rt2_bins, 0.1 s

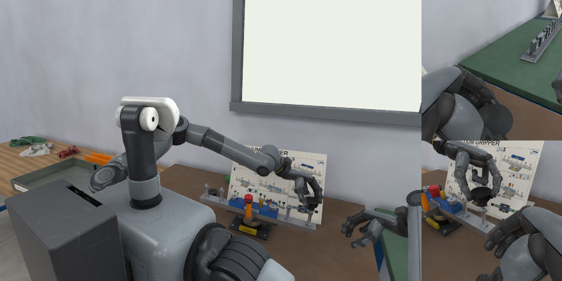R 474 -376 163, -30 53 -79, 87 50 1, 33, tips 16 22 123, 26 71 125, 6 71 124, -13 40 66. L 568 -239 182, -28 -50 -82, -86 50 -1, 36, tips 17 -20 123, 26 -74 125, 6 -71 124, -14 -43 56. Base. Camera -212 -370 648, 76 56 -31, 59 -81 -1

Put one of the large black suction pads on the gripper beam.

0 128 128 128 128 128 128 169 128 128 128 128 128 128 128 128 128 128 128 128 127 128 127 128 128 128 199 128 128 128 128 128 128 128 128 128 128 128 128 128 128 128
